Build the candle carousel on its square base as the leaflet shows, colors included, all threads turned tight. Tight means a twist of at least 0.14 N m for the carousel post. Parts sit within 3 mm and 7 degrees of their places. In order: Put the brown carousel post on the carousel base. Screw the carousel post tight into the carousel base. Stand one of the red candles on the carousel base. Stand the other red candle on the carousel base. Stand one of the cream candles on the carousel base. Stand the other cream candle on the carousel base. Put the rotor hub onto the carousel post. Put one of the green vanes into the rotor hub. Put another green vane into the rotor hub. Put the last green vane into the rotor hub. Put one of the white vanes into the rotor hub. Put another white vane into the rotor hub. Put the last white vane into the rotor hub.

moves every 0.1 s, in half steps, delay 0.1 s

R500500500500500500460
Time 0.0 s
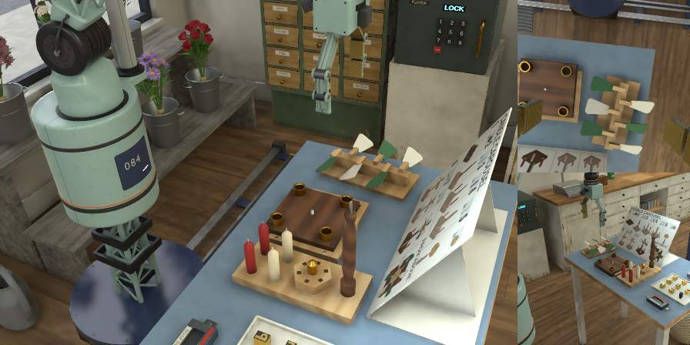C535 R537641525500600500550500587176e453477551

R500496492500498500460
R499488476500496500460
R496482452500488500460
R493478428500476500460
R488480404500464500460
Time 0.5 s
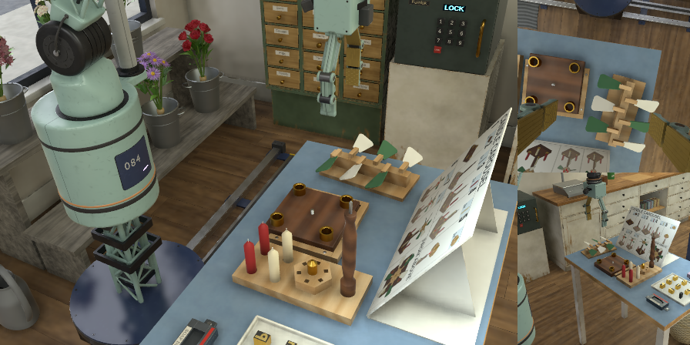C535 R536639518500600500544500590135e452477549

R485482391500454500460
R485484383500450500460
R487484382498448500460
R489482380496448500468
R491480382496448500500
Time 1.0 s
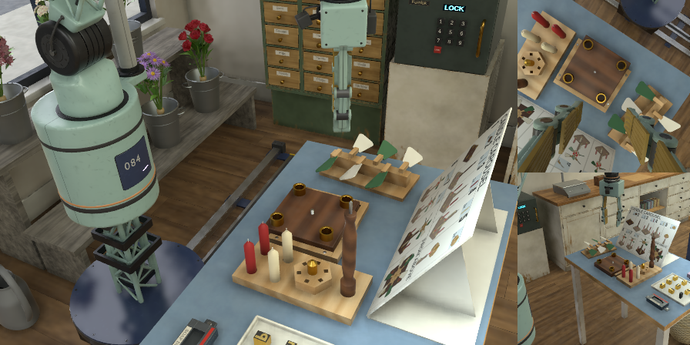C535 R533634490500600502503498600062e449479535

R493484380496448500500
R495488380496448500500
R497492380496448500500
R497496380496448500500
R497500380494450500500
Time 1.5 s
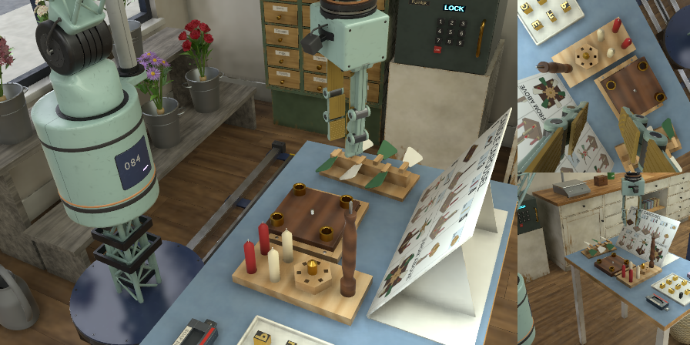C535 R531630459500600502457498590052e449484520

R497502384494452498500
R496504396496460498500
R496504410496474500500
R497506434496486500500
R500506456
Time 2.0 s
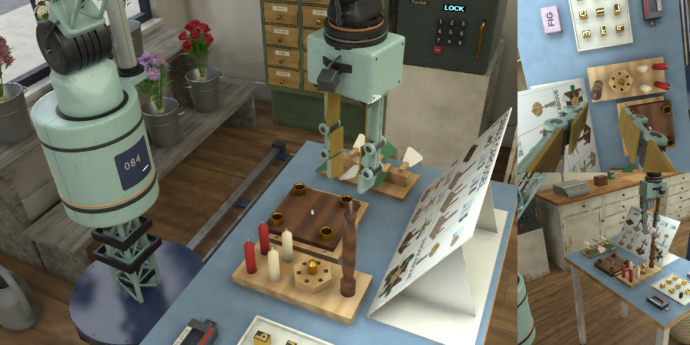C535 R529630433500600502429498571052e452493504

R499506478
hold
hold
R500498500
R500500500498500500500
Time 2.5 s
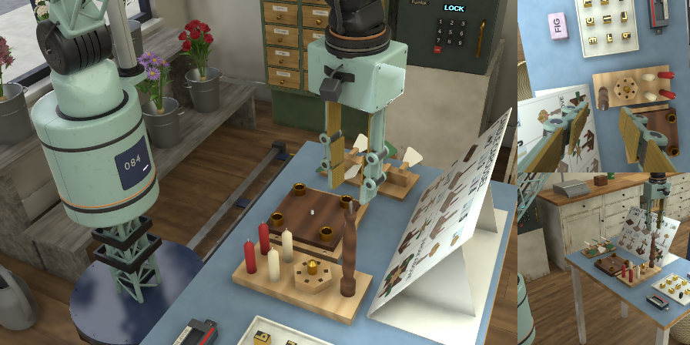C535 R529631428500600501428499570052e452495501

R500512500
R498528498
R498552496
R498572498
R500582500
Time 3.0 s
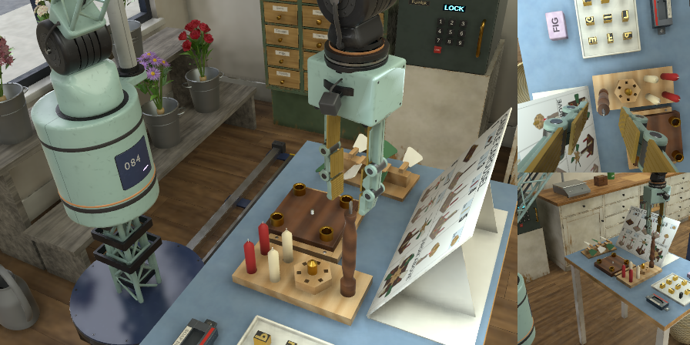C535 R529638428500600500428500570052e454497500

R500584500
R500580500
R500580500
R500566498
R498548500498500498462
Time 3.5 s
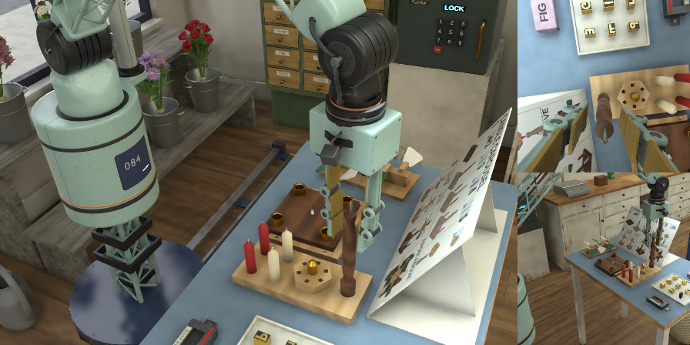C535 R529660428499600501428499570052e460505494

R500526500
hold
R500502500500500500500
hold
R500500500
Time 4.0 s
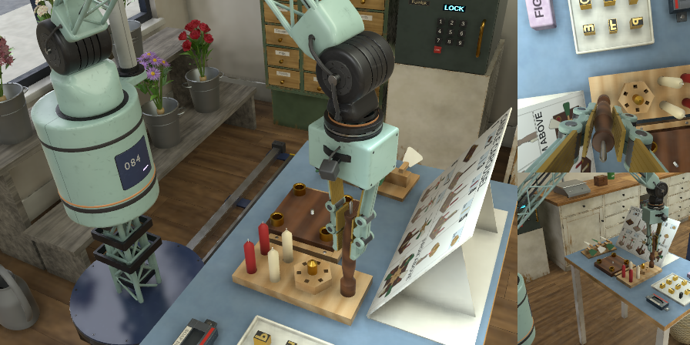C535 R529665428500600500428500570025e461508492

hold
R500490500
R500474500
R497452512500490500500
R493434530500474500500
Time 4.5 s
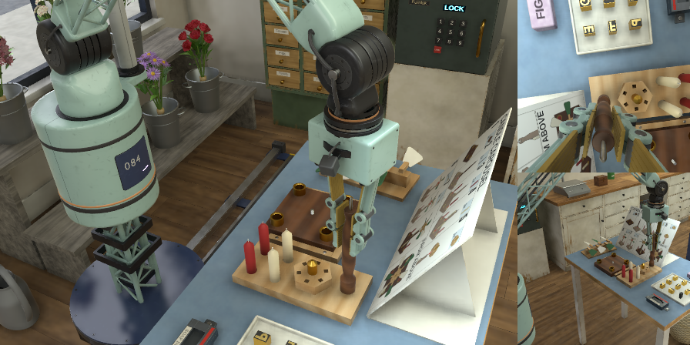C535 R529661428500600500428500569024e461507493

R487430559500452500500
R480436585500432502500
R476452603502420502500
R475464613502416504500
R475480615504416504500
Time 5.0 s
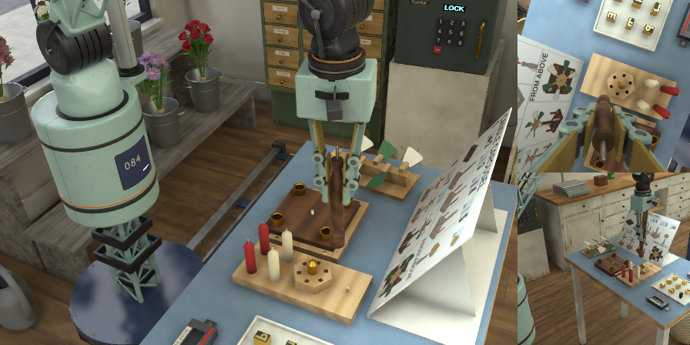C535 R525646447501600498403502523024e453492507

R473492617504416504500
R473508615504416504500
R475522613504418504500
R478538597504428504500
R483550577504442502500
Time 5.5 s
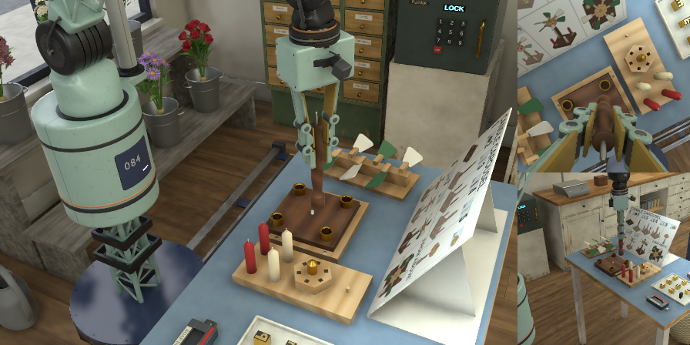C535 R518647476500600498413499451024e447481524

R490550550506462502500
R495540528504482500500
R498526510504494500500
hold
hold
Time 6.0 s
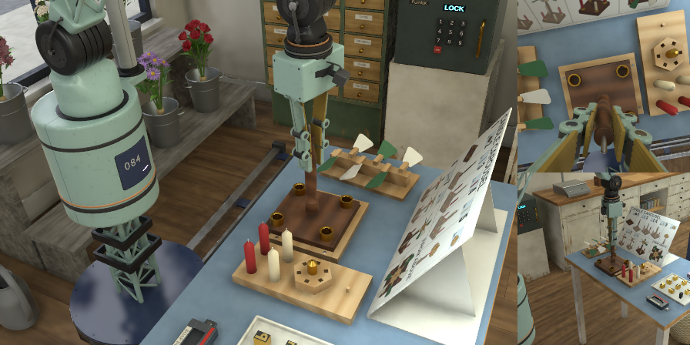C535 R516657486500600500427500431024e451482527

hold
hold
R500504502
R498508504
R498510504
R500510502
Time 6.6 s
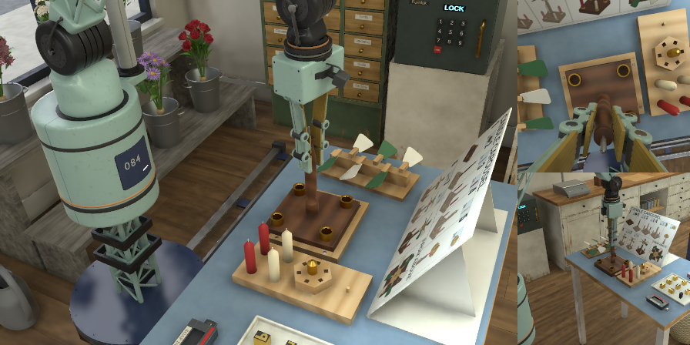C535 R516658486500600500427500432024e452483526

R500510500
R500512500
R498510500
R500510500
R500508500
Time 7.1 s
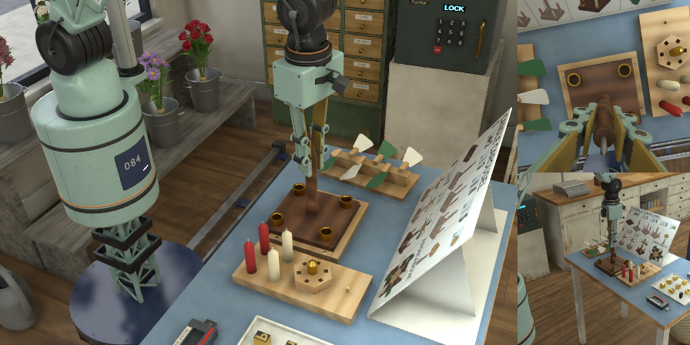C535 R516660486500600500427500432024e453484525

R500500500
hold
hold
hold
hold
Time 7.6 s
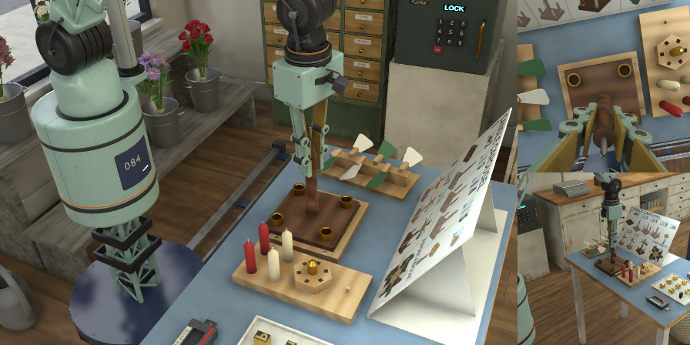C535 R516660486500600500427500432024e453484525

hold
R500498500
R500490500
R500480500
R500480500
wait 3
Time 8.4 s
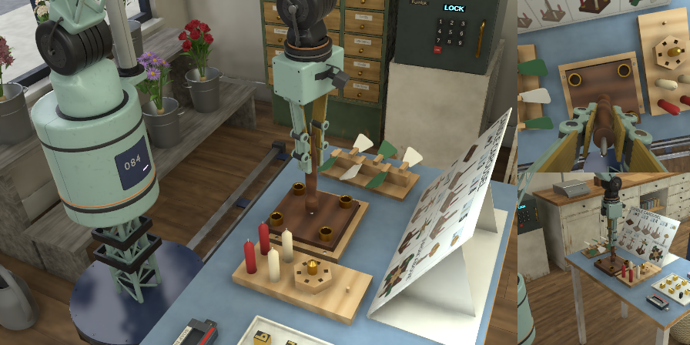C535 R516658486500600500427500432024e452483526

hold
R498502500
R498506500
R498508500
R500510502
R500508502
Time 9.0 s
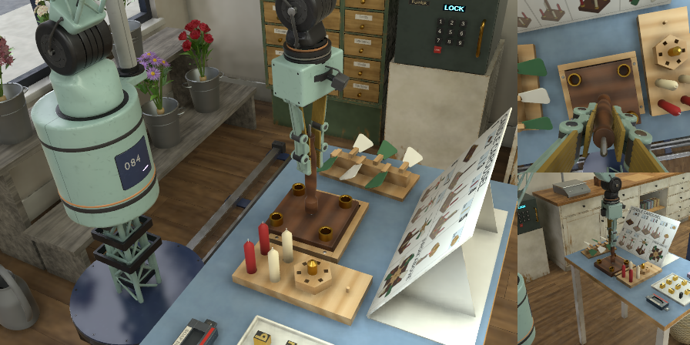C535 R516659486500600500427500432024e452483526

R500508500
R500508500
R500508500
R500500500
hold
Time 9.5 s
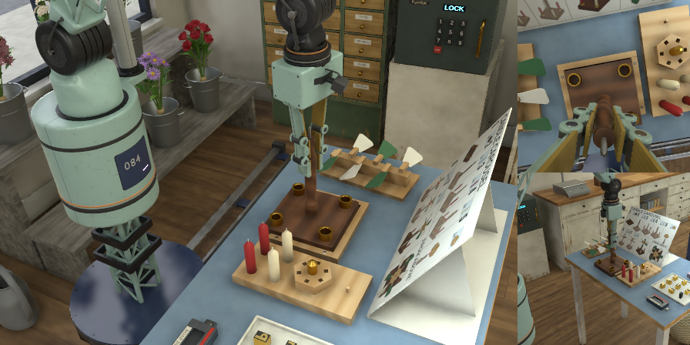C535 R516660486500600500427500432024e453484525

hold
hold
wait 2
R500490500
R500480500
R500480500
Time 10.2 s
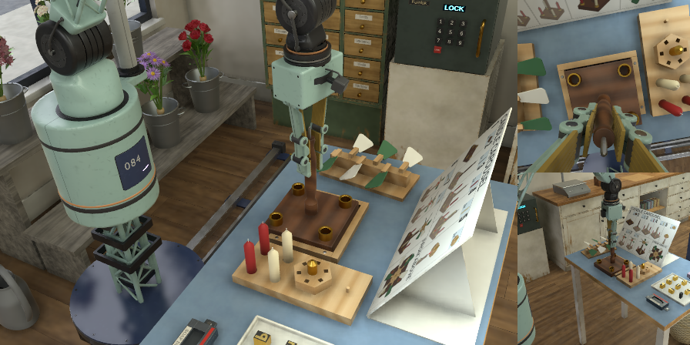C535 R516660486500600500427500432024e453484526

hold
hold
hold
R500500500
hold
R500502500
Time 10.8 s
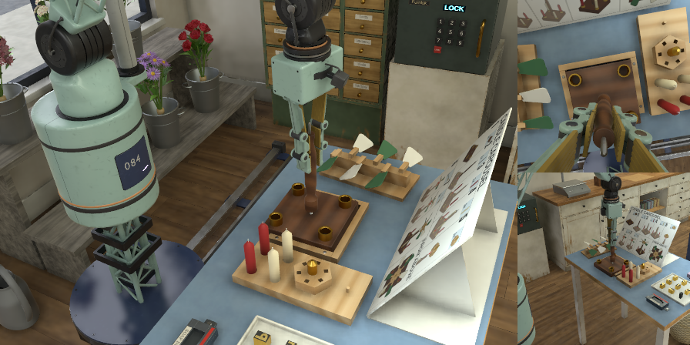C535 R516658486500600500427500432024e452483526

R498506502
R498510502
R498510500
R500508500
R500508500
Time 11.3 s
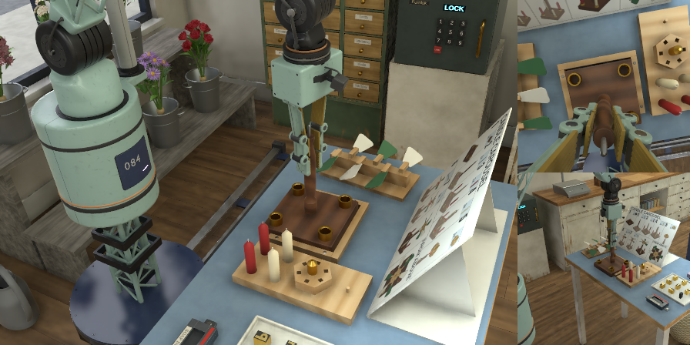C535 R515660486500600500427500432024e452483526

R500508500
R500508500
R500500500
hold
hold
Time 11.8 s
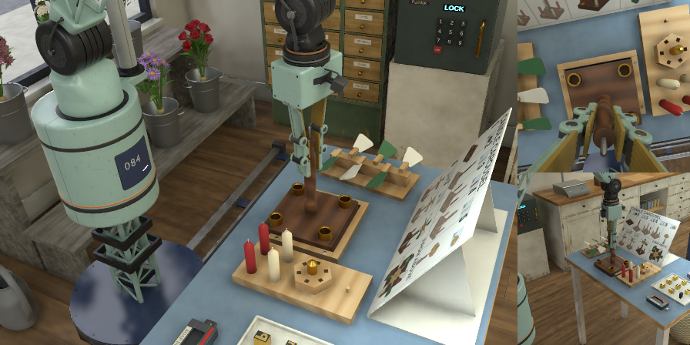C535 R515661487500600500427500432024e453484526

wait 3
R500490500
R500480500
R500480500
hold
R500496500
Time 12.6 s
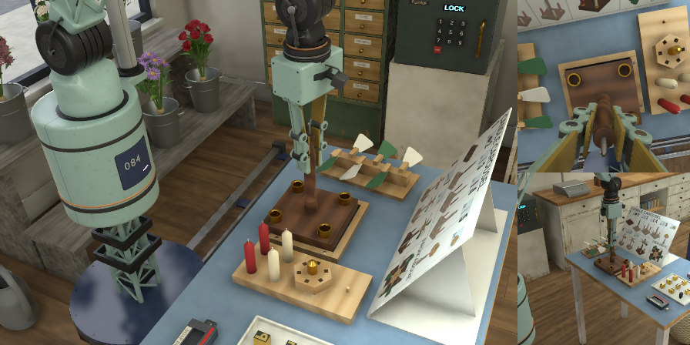C535 R516658486500600500427500432024e452483526

hold
hold
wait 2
R500504500
R500508500
R500510500
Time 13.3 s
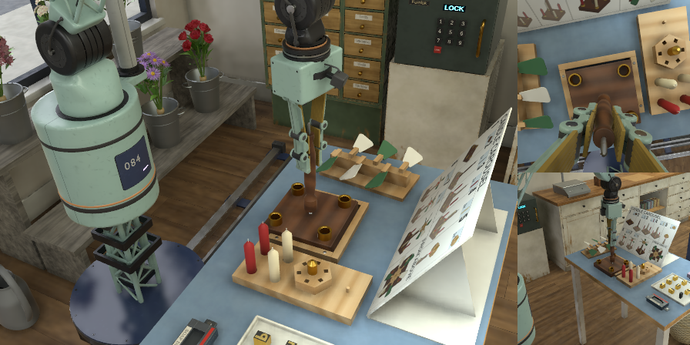C535 R515658487500600500427500432024e452483526

R500508500
R500508500
R500508500
hold
hold
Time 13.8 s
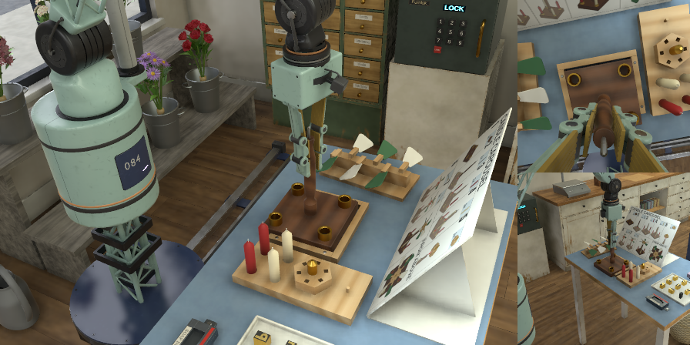C535 R515661487500600500427500432024e453484526

hold
hold
R502502500500534500500
R502502500500568500500
R502502500500584500500
R502502500500584500500
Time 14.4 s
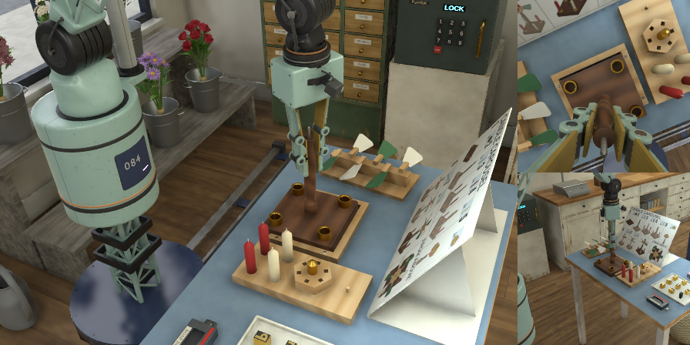C535 R516661487500600500410500457024e453484526

R502502500500584500500
R502502498500584500500
R502502498500584500500
R502502498500586500500
R502502498500586500500
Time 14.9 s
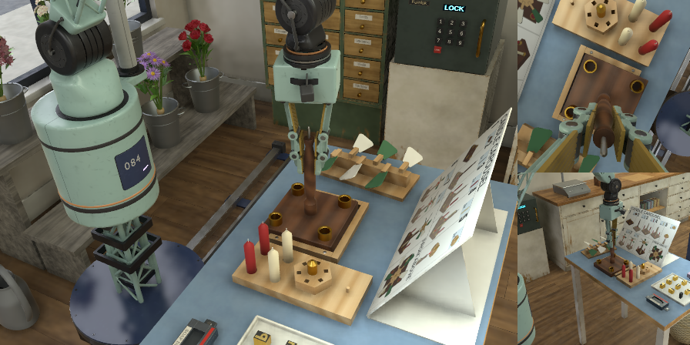C535 R516661487500600500405500530024e453484526

R502502498500584500500
R502502498500584500500
R502502498500584500500
R500502498500584500500
R500502498500584500500
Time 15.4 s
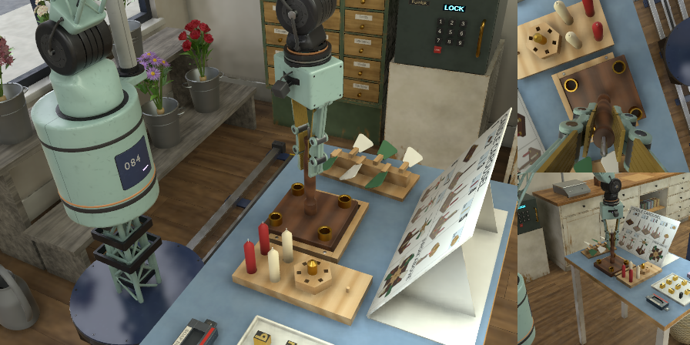C535 R516661486500600500452500588024e453484525

R500502498500584500500
R500502498500584500500
R500502498500584500500
R500502498500584500500
R500502498500584500500
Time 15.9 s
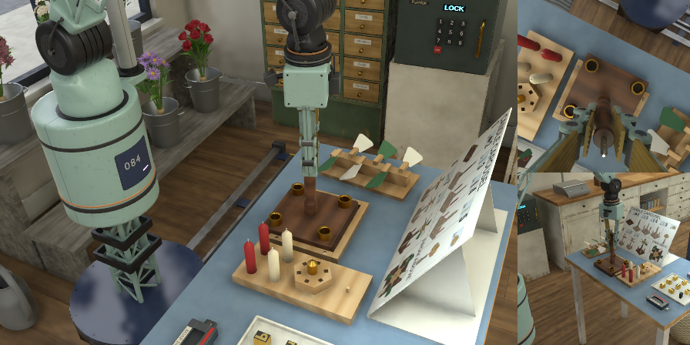C535 R516661486500600500525500597024e453484525

R498502498500584500500
R500502498500584500500
R498502500500584500500
R500502500500584500500
R498502500500584500500
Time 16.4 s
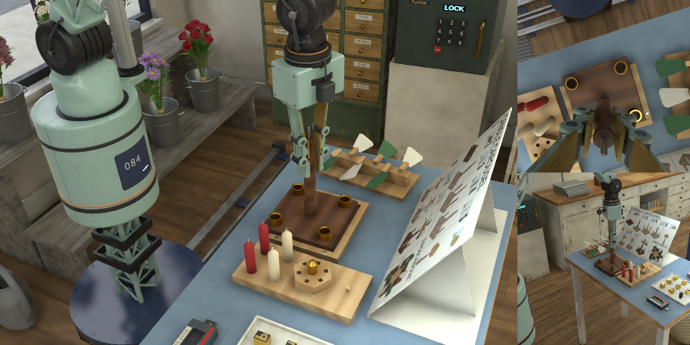C535 R516661486500600500585500553024e453484525

R498502500500584500500
R498502500500582500500
R500502500500584500500
R500502500500584500500
R500502500500584500500
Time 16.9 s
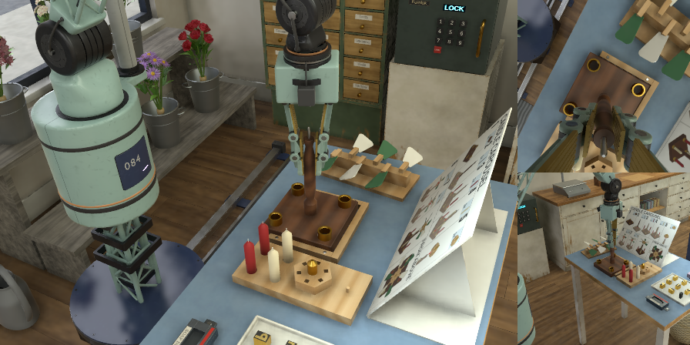C535 R516661486500600500598500480024e453484525

R500502500500584500500
R500502500500584500500
R500502500500584500500
R500502500500582498500
R500502502500584498500
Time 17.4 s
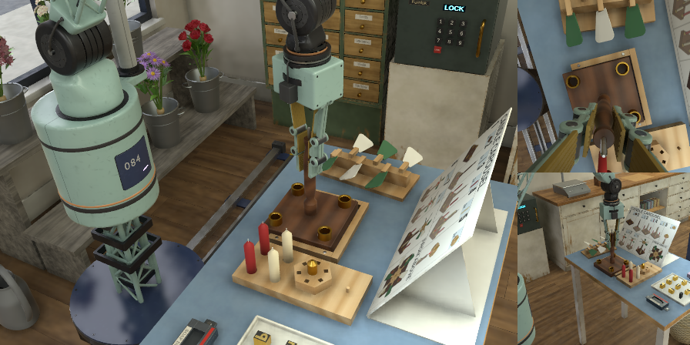C535 R515661486500600500557500418024e453484525

R500502502500584500500
R502502500500584500500
R500502500500584500500
R500502500500578500500
R502502500500550500500
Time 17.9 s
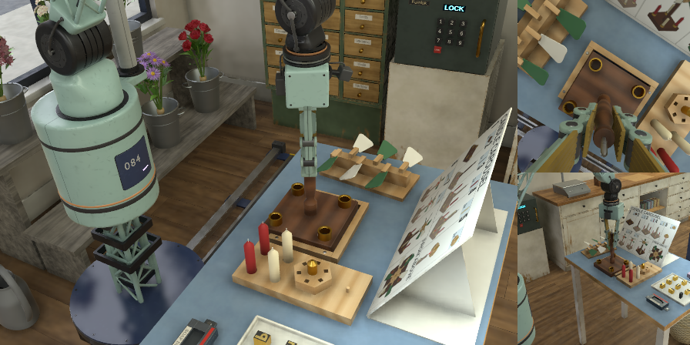C535 R515661486500600500485500401024e453484525

hold
hold
hold
R500500500500500500500
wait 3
R500500500500500500511
hold
hold
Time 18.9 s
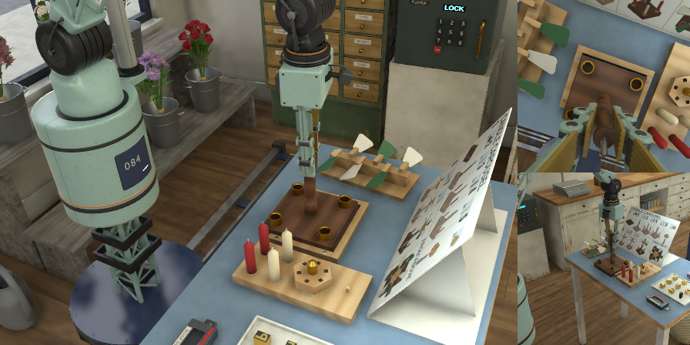C535 R515661486500600500471500404024e453484525

hold
R500500500500486500500
R500500500500458500500
R502502500500432500500
R502502500500418500500
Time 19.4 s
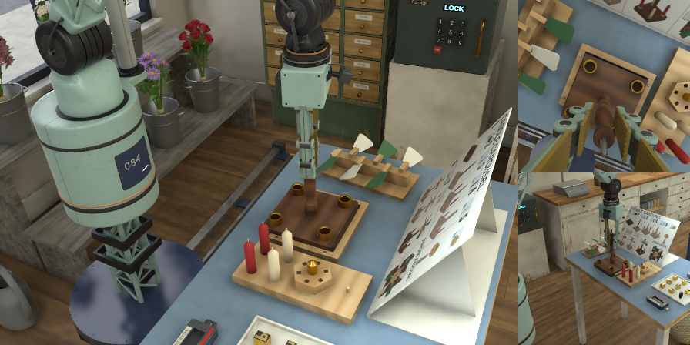C535 R515661486500600500483500401035e453484525

R500500500500416500500
R500500500500416500500
R500500500500416500500
R500500500500416500500
R500500500500416500500
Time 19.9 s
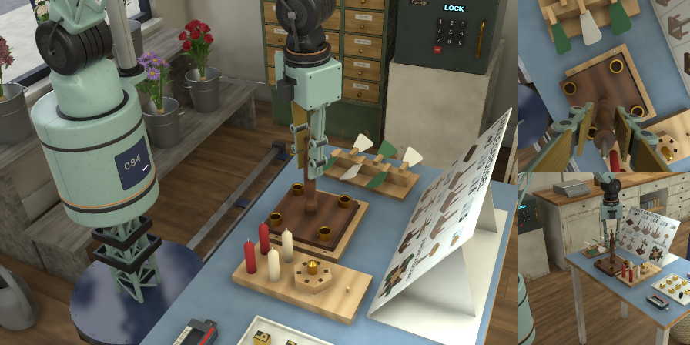C535 R516661486500600500554500416035e453484525

R500500500500418500500
R500500500500418500500
R500500500500416500500
R500500500500416500500
R502500500500416500500
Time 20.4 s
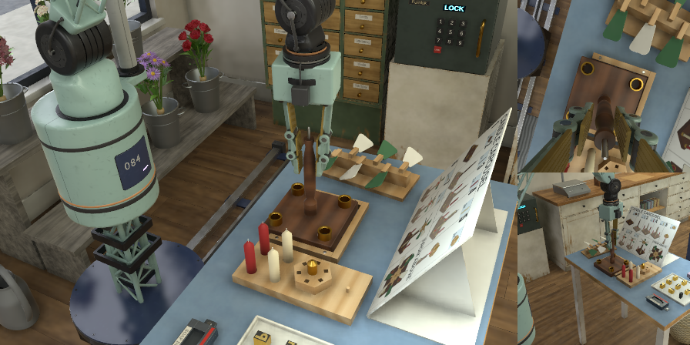C535 R515661486500600500597500476035e453484526

R500500500500416500500
R500500500500416500500
R500500500500416500500
R500498500500418500500
R500500500500418500500
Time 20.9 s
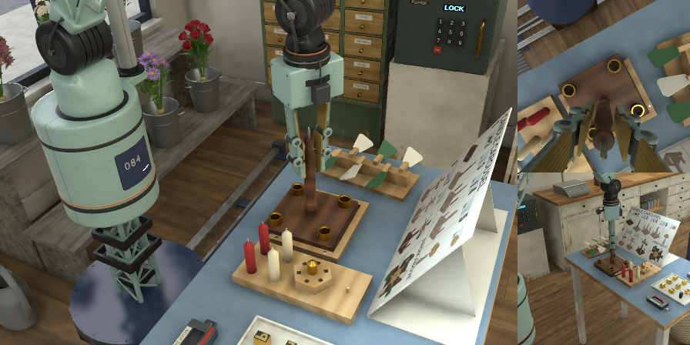C535 R516661486500600500587500550035e453484525

R500502498500416502500
R500500500500416502500
R500500500500416500500
R500500500500416500500
R500500500500416500500
